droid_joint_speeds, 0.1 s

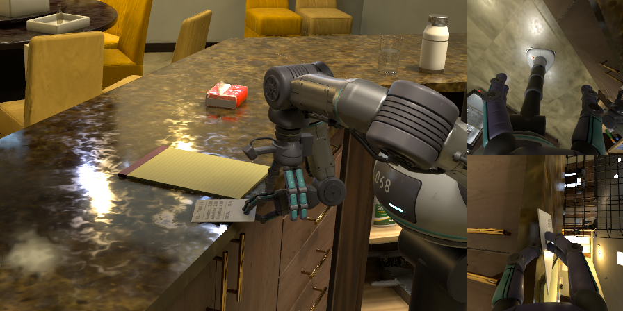R joints 130 82 -53 110 -76 92 -11, 153 -427 16, 95 -16 -25, 24 -4 97, 0, tips 0 -4 96, 8 4 97, -8 5 96. L joints 123 3 81 90 123 83 -7, 272 -48 221, 0 0 -100, 0 -100 0, 83, tips 0 50 96, 8 -49 97, -8 -49 97. Torso joints 545. Camera 750 878 681, -37 -86 -35, -92 38 5

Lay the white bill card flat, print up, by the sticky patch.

[0.28, -0.79, -0.35, 0.52, 0.37, 0.18, 0.25, 1.00, 0.000, 0.000, 0.000, 0.000, 0.000, 0.000, 0.000, 0.000, 0.000, -0.01, 0.00, -0.01, 0.02, -0.01, -0.02, 0.01, 0.00, 0.000, 0.000, 0.000, 0.000, 0.000, 0.000, 0.000, 0.000, 0.000, 0.006]
